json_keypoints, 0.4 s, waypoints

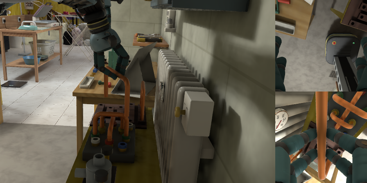R 482 -162 933, 37 6 -93, -91 -15 -38, 9, tips 19 -12 130, 19 14 130, -19 13 130, -19 -12 130. L 512 288 1038, 0 0 -100, 0 -100 0, 112, tips 19 66 131, 19 -66 131, -19 -66 131, -19 66 131. Base. Camera 312 -932 1119, 29 91 -30, 96 -28 6
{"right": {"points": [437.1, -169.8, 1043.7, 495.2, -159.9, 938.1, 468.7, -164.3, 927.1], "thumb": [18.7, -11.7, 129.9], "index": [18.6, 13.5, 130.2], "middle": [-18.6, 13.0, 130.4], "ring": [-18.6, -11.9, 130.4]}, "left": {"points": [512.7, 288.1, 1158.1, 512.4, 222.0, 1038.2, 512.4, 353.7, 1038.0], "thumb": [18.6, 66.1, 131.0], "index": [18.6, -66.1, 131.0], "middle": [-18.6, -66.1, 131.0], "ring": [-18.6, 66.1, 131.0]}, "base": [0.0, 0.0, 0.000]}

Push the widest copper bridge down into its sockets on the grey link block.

{"right": {"points": [423.7, -193.2, 975.9, 476.6, -184.3, 868.1, 458.3, -187.5, 860.7], "thumb": [18.7, -2.9, 125.9], "index": [18.6, 0.3, 125.0], "middle": [-18.6, -2.0, 123.4], "ring": [-18.6, 3.1, 123.4]}, "left": {"points": [513.3, 288.0, 1157.8, 513.0, 222.1, 1037.8, 512.9, 353.8, 1037.7]}}
